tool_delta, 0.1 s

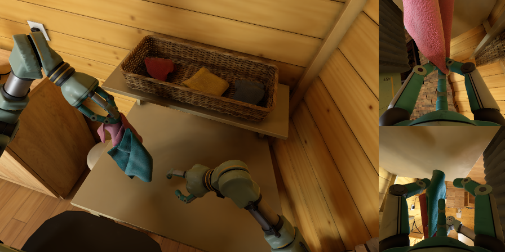R 13 686 304, -57 77 30, -66 -21 -72, 51, tips 0 -34 147, 29 17 147, -29 17 147. L -174 491 402, 68 70 -21, 17 12 98, 1, tips 0 10 148, 1 -6 147, -8 -4 148. Base. Camera 874, 6 79 61, 100 -7 0

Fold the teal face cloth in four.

R495501499498498497491t500504499i496497499m505498499 L500500501499500496556t500463472i464527456m543524453 B500500500
